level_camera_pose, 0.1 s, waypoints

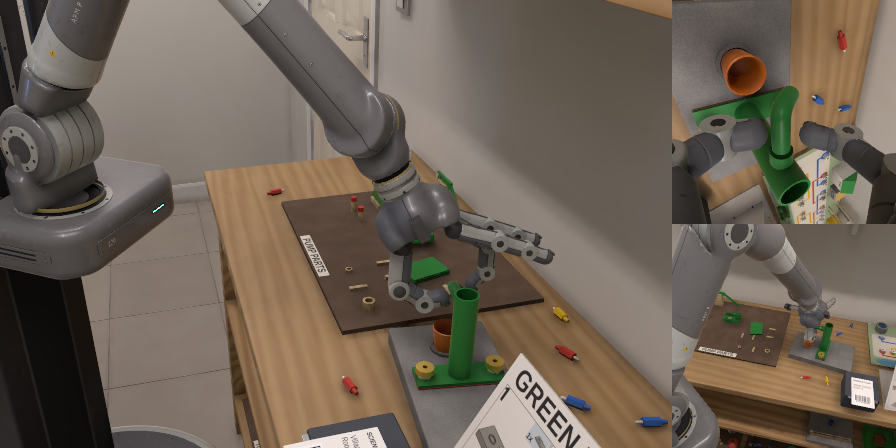R 171 538 830, 49 87 -11, 87 -48 6, 25, tips 0 -25 158, 30 125 157, 0 23 160, -30 125 157. Camera 675, 0 46 89, 100 0 0
R543635458549587489587452506025t500500500i500500500m500500500r500500500

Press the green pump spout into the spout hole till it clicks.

R543635457558581490581442505025i500498501m500501500r500500501
